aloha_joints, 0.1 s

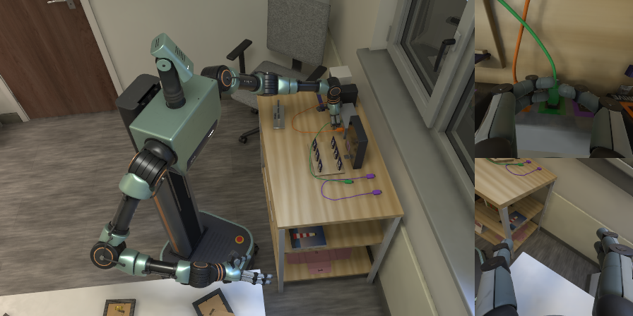R joints -25 45 115 87 -35 8, 446 -247 142, 61 62 -49, 79 -47 38, 126, tips 0 -75 146, 12 74 147, -12 74 147. L joints 21 48 47 47 -75 -90, 455 655 41, 10 2 -99, -52 85 -4, 8, tips 0 15 130, 12 -7 130, -12 -13 130. Torso joints 737. Base. Camera 758 -804 1558, -33 54 -77, 90 44 -8
[0.373, 0.833, 0.817, 0.814, -1.310, -1.567, 0.06, 0.000, 0.015, 0.130, 0.012, -0.007, 0.130, -0.012, -0.013, 0.130, -0.443, 0.794, 2.000, 1.515, -0.603, 0.144, 1.00, 0.000, -0.075, 0.146, 0.012, 0.074, 0.147, -0.012, 0.074, 0.147, 0.737, 0.000, 0.000, 0.000]

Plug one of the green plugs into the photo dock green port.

[0.443, 0.815, 0.740, 0.773, -1.300, -1.606, 0.00, 0.000, -0.006, 0.115, 0.012, 0.010, 0.119, -0.012, 0.004, 0.120, -0.437, 0.787, 1.998, 1.506, -0.611, 0.149, 1.00, 0.000, -0.075, 0.146, 0.012, 0.074, 0.147, -0.012, 0.074, 0.147, 0.737, 0.000, 0.000, 0.000]
